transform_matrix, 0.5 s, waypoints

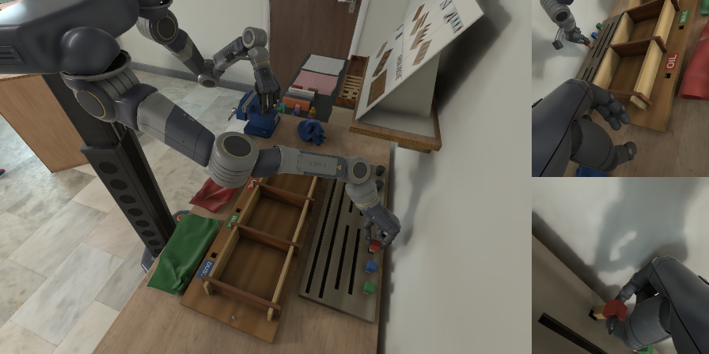R 719 -390 65, -9 -34 -94, 92 -39 5, 7, tips 15 31 124, 15 62 125, 7 45 63, -10 41 57, -22 41 51. L 425 103 183, 2 -5 -100, -35 94 -5, 22, tips 16 -28 125, 24 -65 125, 7 -65 125, -10 -40 66, -21 -39 59. Base. Camera 390 -732 720, 4 68 -74, 100 -4 1
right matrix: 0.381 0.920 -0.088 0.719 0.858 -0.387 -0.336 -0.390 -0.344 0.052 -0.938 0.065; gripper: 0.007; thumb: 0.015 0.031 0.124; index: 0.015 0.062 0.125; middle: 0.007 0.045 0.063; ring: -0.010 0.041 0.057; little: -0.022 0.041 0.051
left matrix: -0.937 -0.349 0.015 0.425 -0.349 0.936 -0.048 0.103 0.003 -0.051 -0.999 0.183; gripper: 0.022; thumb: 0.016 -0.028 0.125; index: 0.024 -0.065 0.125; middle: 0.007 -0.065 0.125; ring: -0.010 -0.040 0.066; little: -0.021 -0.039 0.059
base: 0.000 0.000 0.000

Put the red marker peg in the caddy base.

right matrix: 0.380 0.921 -0.089 0.714 0.859 -0.387 -0.336 -0.388 -0.344 0.052 -0.938 0.078; gripper: 0.000; thumb: 0.017 0.050 0.117; index: 0.018 0.045 0.118; middle: 0.007 0.044 0.063; ring: -0.010 0.042 0.057; little: -0.022 0.042 0.050
left matrix: -0.937 -0.349 0.015 0.425 -0.349 0.936 -0.048 0.103 0.003 -0.050 -0.999 0.183; little: -0.021 -0.039 0.060
